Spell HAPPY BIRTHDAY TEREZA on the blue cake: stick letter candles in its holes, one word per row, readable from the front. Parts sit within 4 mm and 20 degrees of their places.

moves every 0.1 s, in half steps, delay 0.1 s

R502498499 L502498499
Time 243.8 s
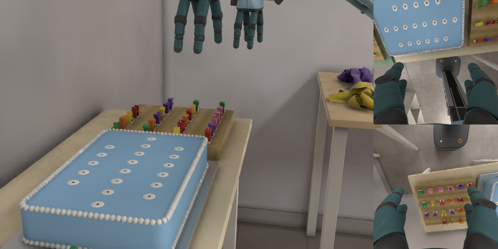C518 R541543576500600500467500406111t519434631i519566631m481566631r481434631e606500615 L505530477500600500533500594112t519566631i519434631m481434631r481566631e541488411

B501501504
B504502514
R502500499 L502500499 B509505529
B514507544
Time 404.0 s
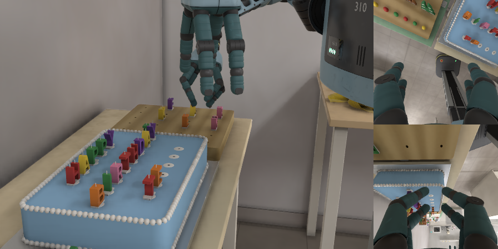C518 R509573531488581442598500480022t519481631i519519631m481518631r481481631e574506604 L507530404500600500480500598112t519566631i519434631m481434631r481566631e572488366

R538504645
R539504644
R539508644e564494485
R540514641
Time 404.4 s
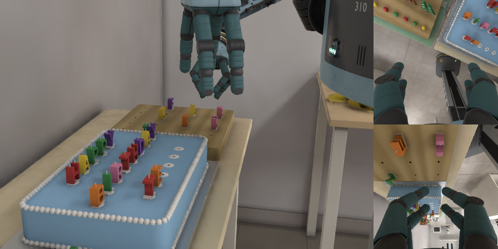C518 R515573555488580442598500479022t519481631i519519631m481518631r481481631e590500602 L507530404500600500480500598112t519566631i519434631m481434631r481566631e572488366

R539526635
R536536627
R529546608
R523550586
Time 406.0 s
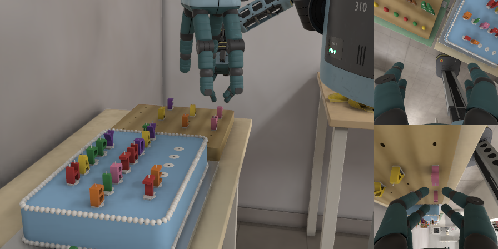C518 R524586587488581442598500480022t519481631i519519631m481518631r481481631e595503601 L507530404500600500480500598112t519566631i519434631m481434631r481566631e572488366

hold
hold
R501516497
R499530498
R499540498
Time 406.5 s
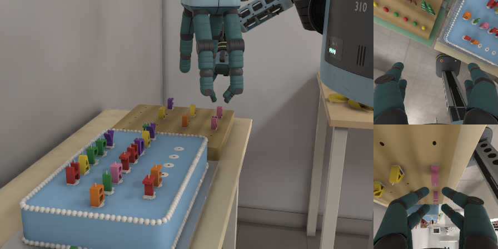C518 R524586587488581442598500480022t519481631i519519631m481518631r481481631e594503601 L507530404500600500480500598112t519566631i519434631m481434631r481566631e572488366

R500538500t500505500i500496500m500496500r500505500e485516506
R502528499r500509500e491516505
R503516498r500504500
Rt500505500i500496500m500496500r500504500
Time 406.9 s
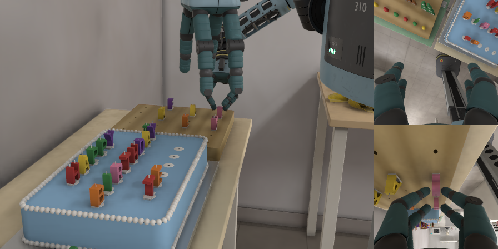C518 R523592587488581442598500480016t519484631i519516631m481516631r481484631e592505602 L507530404500600500480500598112t519566631i519434631m481434631r481566631e572488366

R503502498i500496500r500503500
Rt500501500m500496500
R502496499t500511495i500483493m500485493r500516493
R502476499t500521488i500469481m500471482r500529482
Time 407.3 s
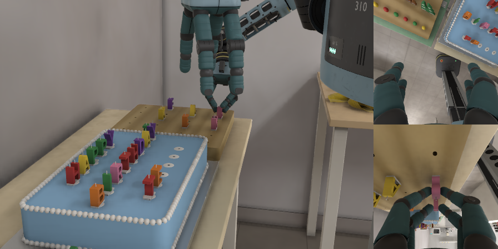C518 R524593586488581442598500480011t519487631i519514631m481512631r481488631e592506602 L507530404500600500480500598112t519566631i519434631m481434631r481566631e572488366

R502450499t500525486i500464476m500469478r500532478
R502416499t500521488i500468479m500476483r500525483
R501392495i500467479m500476484
R498378480r500524484
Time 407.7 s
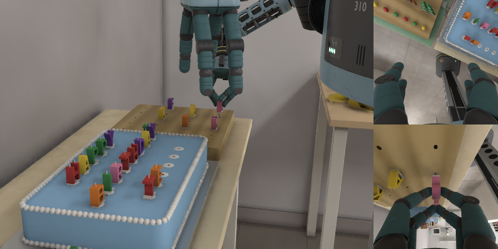C518 R523587587488581442598500479007t519489630i519512630m481505627r481495628e594504601 L507530405500600500480500598112t519566631i519434631m481434631r481566631e572488366

R492376458t500521489e534476482
R485396428
R477424399
R471456377
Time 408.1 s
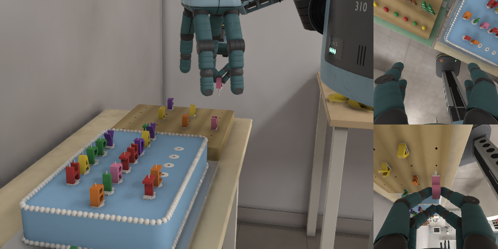C518 R522568582488581443598500479007t519489630i519513631m481505627r481495628e600499598 L507530404500600500480500598112t519566631i519434631m481434631r481566631e572488366

R468478368
R467490362
R468496361
R468498361e432514519
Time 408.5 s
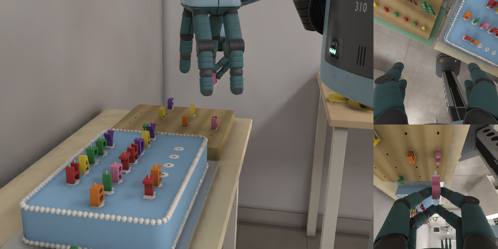C518 R516563562488581443598500480007t519489630i519513631m481505627r481495628e596497599 L507530404500600500480500598112t519566631i519434631m481434631r481566631e571488366

R468498361e419522520
R467498359e405532520
R467498359e391542516
R467498359
